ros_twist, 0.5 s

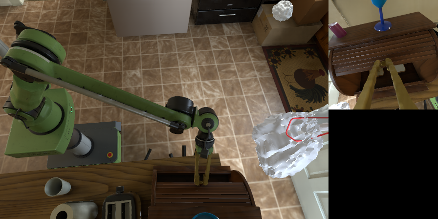R 813 -418 236, -8 -74 -67, -99 10 1, 14. Camera 655 -464 1035, 5 42 -91, 100 -10 1

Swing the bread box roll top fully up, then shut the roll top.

twist: {linear: {x: -0.008, y: -0.101, z: 0.048}, angular: {x: 0.20, y: -0.02, z: -0.01}}
gripper: {position: 0.009}
